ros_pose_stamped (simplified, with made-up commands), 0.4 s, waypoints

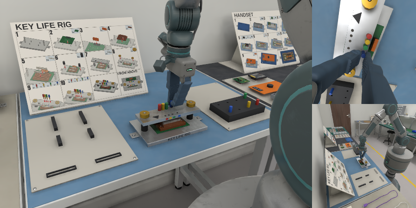R 549 60 66, 4 2 -100, 93 36 4, 9. Base. Camera -105 198 396, 88 -11 -45, -12 -99 2
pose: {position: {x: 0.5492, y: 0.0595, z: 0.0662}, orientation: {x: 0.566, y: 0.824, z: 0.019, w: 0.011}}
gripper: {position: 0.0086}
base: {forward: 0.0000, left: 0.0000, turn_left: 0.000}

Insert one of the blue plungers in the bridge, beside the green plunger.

pose: {position: {x: 0.5493, y: 0.0593, z: 0.0639}, orientation: {x: 0.566, y: 0.824, z: 0.019, w: 0.011}}
gripper: {position: 0.0236}
base: {forward: 0.0000, left: -0.0001, turn_left: 0.000}
